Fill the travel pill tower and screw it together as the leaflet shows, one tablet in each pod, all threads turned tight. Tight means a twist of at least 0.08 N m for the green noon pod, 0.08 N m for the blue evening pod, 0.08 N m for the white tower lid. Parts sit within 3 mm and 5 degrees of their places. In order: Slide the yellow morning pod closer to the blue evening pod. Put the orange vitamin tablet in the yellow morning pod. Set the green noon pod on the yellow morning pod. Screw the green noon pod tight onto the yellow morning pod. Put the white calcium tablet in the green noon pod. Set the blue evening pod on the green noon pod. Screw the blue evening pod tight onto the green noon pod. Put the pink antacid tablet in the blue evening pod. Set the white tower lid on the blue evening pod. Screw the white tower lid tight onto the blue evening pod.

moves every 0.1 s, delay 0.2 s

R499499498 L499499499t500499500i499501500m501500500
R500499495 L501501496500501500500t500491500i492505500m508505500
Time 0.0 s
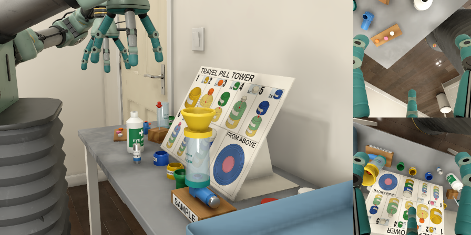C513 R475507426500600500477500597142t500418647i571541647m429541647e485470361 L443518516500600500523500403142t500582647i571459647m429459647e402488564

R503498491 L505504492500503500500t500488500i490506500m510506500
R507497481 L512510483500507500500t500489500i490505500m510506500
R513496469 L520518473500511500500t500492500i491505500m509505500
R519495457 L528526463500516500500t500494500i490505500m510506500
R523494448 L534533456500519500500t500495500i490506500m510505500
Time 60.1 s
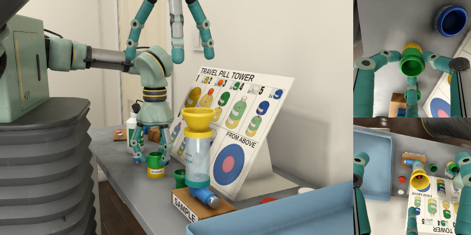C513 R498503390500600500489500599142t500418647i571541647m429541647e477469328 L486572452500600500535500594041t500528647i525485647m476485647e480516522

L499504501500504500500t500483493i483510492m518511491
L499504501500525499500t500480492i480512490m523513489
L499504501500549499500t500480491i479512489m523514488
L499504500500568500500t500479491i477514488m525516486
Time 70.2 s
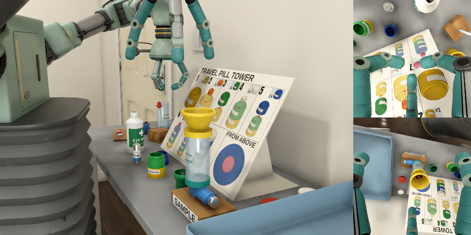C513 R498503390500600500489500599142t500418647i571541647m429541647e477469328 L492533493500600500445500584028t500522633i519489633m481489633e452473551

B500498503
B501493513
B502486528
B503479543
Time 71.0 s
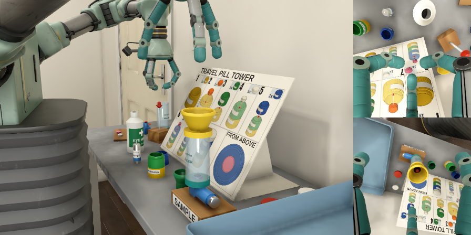C513 R506503397500600500473500596142t500418647i571541647m429541647e496469332 L483533497500600500432500573028t500522633i519489633m481489633e434473547

B506463574
B505465570
B505469563
B504473554
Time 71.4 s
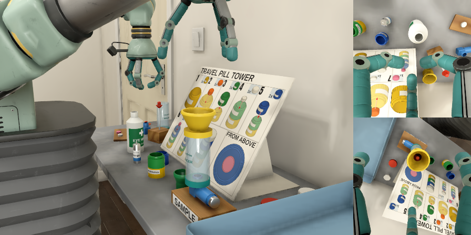C513 R516504407500600500453500588142t500418647i571541647m429541647e520469341 L471533500500600500418500557028t500522633i519489633m481489633e412473538

B503479542
B501486528
B500494513
hold
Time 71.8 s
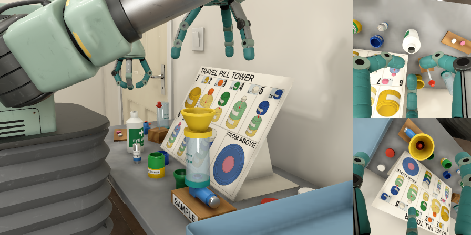C513 R520504414500600500441500581142t500418647i571541647m429541647e533469349 L464533500500600501411500545028t500522633i519489633m481489633e400473531

hold
hold
hold
hold
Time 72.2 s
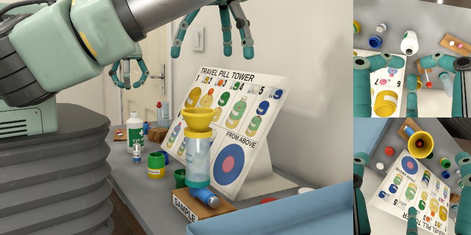C513 R519503415500600500441500581142t500418647i571541647m429541647e533469350 L463533501500600500411500545028t500522633i519489633m481489633e399473530

hold
hold
hold
L496499505
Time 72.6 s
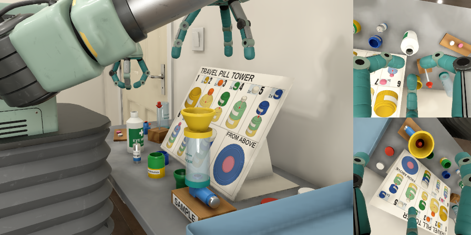C513 R520503414500600500441500581142t500418647i571541647m429541647e533469350 L463533500500600500411500545028t500522633i519489633m481489633e400473530

L493499513
L488499526
L483499538
L478501550
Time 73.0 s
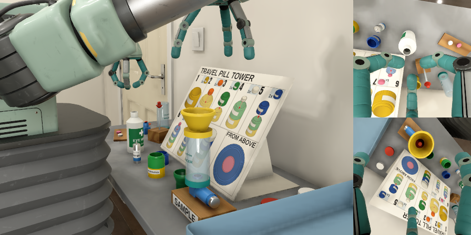C513 R520503414500600500441500581142t500418647i571541647m429541647e533469350 L462533504500600500411500545028t500522633i519489633m481489633e396473531

L475505556
L476516554
L479529547
L483545536
